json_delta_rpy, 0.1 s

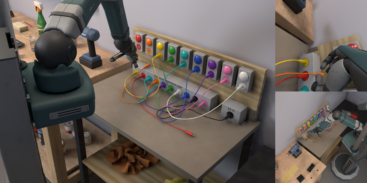R 514 456 974, 44 -2 -90, 32 94 14, 8, tips 18 31 106, 18 63 107, 6 44 74. Base. Camera -62 -852 1656, 35 79 -51, 91 -41 -1

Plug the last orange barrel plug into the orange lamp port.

{"arm": {"position": {"x": 10.1, "y": 3.4, "z": -4.5}, "rotation": {"roll": -2.0, "pitch": -2.8, "yaw": 2.6}}}
